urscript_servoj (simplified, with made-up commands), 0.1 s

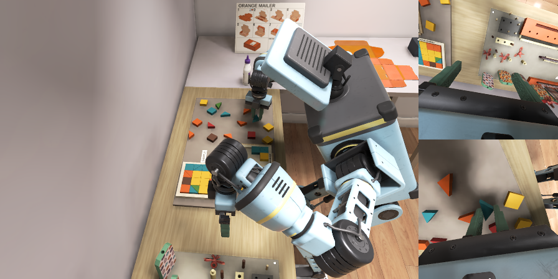R joints 107 65 -78 139 86 -94 3, 355 -256 868, 0 0 -100, -94 33 0, 24. L joints 160 66 -100 93 108 -116 30, 450 435 1124, 0 0 -100, 0 100 0, 110. Torso joints 358. Base. Camera 418 873 1831, 11 -70 -70, -99 -11 -4
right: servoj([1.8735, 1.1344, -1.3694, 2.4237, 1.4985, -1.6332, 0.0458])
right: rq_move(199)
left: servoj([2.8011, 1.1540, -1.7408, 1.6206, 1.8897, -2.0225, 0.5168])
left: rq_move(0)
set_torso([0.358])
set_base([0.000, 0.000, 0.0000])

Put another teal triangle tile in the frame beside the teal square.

right: servoj([1.9021, 0.9465, -1.3658, 2.3756, 1.5187, -1.6813, 0.2877])
right: rq_move(220)
left: servoj([2.8011, 1.1552, -1.7407, 1.6219, 1.8901, -2.0222, 0.5173])
set_base([0.000, 0.000, -0.0001])
